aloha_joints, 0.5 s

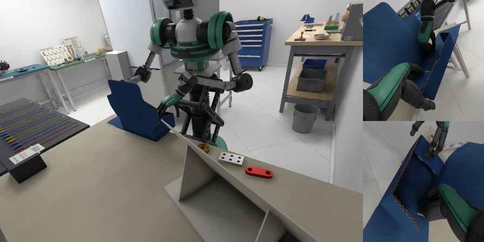R joints 30 23 -26 88 55 -70 -57, 531 -110 818, 21 -4 -98, 26 97 2, 0, tips 14 39 124, 22 51 124, 5 50 123, -12 49 120, -27 51 109. L joints 11 27 -23 120 35 -67 -7, 443 82 863, 11 -9 -99, -74 66 -14, 88, tips 16 4 124, 21 -97 126, 4 -102 125, -12 -103 121, -28 -98 106. Torso joints 283. Base. Camera 1091 648 1333, -69 -52 -51, -54 83 -11
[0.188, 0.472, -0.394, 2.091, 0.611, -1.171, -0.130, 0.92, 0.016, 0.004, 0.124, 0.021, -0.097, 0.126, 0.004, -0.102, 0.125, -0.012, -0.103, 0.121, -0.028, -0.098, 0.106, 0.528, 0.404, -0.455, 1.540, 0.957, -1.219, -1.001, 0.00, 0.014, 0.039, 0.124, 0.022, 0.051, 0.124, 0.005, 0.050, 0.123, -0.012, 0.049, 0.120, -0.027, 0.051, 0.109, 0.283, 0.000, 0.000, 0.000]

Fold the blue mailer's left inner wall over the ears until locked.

[0.427, 0.517, -0.452, 1.840, 0.997, -1.277, -0.550, 0.69, 0.016, -0.013, 0.125, 0.021, -0.088, 0.126, 0.004, -0.092, 0.126, -0.012, -0.093, 0.121, -0.028, -0.094, 0.108, 0.524, 0.397, -0.468, 1.503, 0.954, -1.208, -1.023, 0.00, 0.018, 0.069, 0.109, 0.020, 0.038, 0.118, 0.005, 0.046, 0.121, -0.011, 0.047, 0.120, -0.027, 0.051, 0.109, 0.282, 0.000, 0.000, 0.000]
